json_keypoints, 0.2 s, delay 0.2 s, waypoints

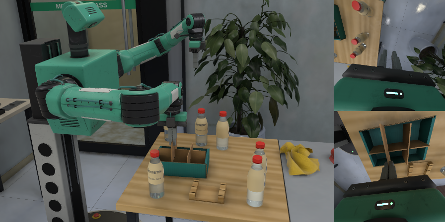R 442 -59 911, 1 -8 -100, 100 6 0, 2. L 464 385 1120, 0 0 -100, -2 100 0, 15. Base. Camera 724 -1222 1493, -23 91 -35, 97 24 -4
{"right": {"points": [440.8, -48.9, 1030.7, 430.6, -59.7, 911.1, 452.4, -58.3, 911.1]}, "left": {"points": [464.5, 385.3, 1240.1, 464.0, 402.2, 1120.1, 464.5, 367.4, 1120.2]}, "base": [0.0, 0.0, 0.000]}

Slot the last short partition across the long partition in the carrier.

{"right": {"points": [443.1, -59.4, 1005.7, 433.9, -69.3, 886.1, 453.9, -68.1, 886.1]}, "left": {"points": [464.5, 384.1, 1239.6, 464.0, 401.1, 1119.6, 464.5, 366.3, 1119.7]}, "base": [0.1, 0.1, 0.000]}
